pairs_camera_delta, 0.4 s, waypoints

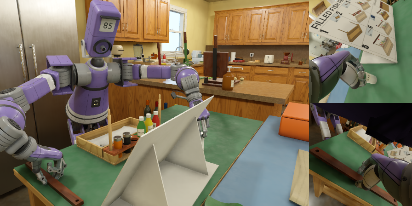R -338 244 662, -1 97 26, 62 -20 76, 18, tips 15 30 124, 23 63 125, 6 63 125, -10 42 56. L 191 127 853, 20 94 28, -12 -26 96, 24, tips 15 -25 124, 24 -64 125, 6 -65 125, -10 -42 57. Base. Camera 424, 1 -97 -26

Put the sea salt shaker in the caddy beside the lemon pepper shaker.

R: position x=+0 y=+0 z=+0 grip=-14 thumb thumb_x=+3 thumb_y=+26 thumb_z=-10 index index_x=-2 index_y=-13 index_z=-4 middle middle_x=-1 middle_y=-12 middle_z=-6 ring ring_x=+0 ring_y=+0 ring_z=+0 | L: position x=-1 y=-13 z=-3 grip=-15 thumb thumb_x=+3 thumb_y=-24 thumb_z=-7 index index_x=-2 index_y=+13 index_z=-4 middle middle_x=-1 middle_y=+11 middle_z=-4 ring ring_x=+0 ring_y=+0 ring_z=-1 | base forward=+0 left=+0 turn_left=+0.0
